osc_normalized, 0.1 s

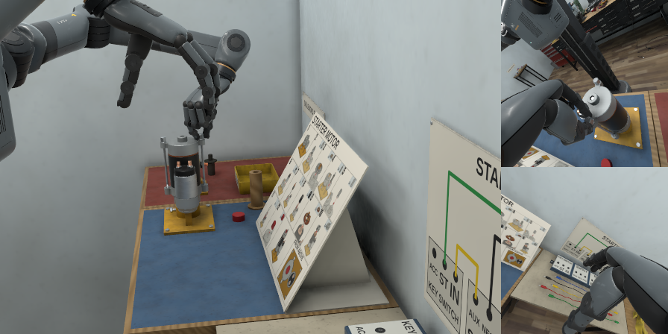R 502 -219 1285, 0 0 -100, 100 0 0, 96, tips 17 -13 122, 29 106 123, 6 107 125, -18 107 121. L 445 430 1062, 1 -1 -100, 69 73 0, 0, tips 16 -36 123, 24 -57 124, 6 -45 63, -14 -42 56. Base. Camera 675 -1080 1461, -7 95 -31, 100 6 -5

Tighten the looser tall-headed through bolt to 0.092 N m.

[0.000, 0.000, 0.000, 0.000, 0.000, 0.000, -1.00, 0.000, 0.000, 0.000, 0.000, 0.000, 0.000, 0.000, 0.000, 0.000, 0.000, 0.000, 0.000, -0.001, -0.003, 0.000, 0.000, 0.000, 0.000, 1.00, -0.001, 0.021, 0.020, 0.000, -0.022, 0.025, 0.000, 0.000, 0.000, 0.000, 0.000, 0.000, 0.000, 0.000, 0.000]
